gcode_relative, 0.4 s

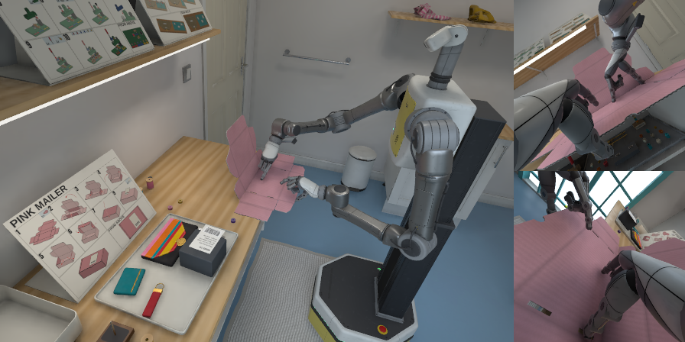R 633 -48 14, 20 -2 -98, 6 100 -1, 74, tips 9 -10 133, 16 112 134, 7 47 81, -10 44 71. L 494 62 12, 68 -13 -72, -72 5 -70, 57, tips 10 -1 134, 16 -101 135, 7 -47 80, -11 -44 71. Base. Camera 378 1204 851, 20 -81 -55, -96 -28 7

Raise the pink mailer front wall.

T1 G91 G1 X0.0 Y0.3 Z0.0 A0.0 B0.0 C0.0 S72.3
T1 M100 (index) -0.3 -1.7 0.3
T2 G91 G1 X16.6 Y0.7 Z14.3 A0.0 B2.2 C-1.0 S57.6
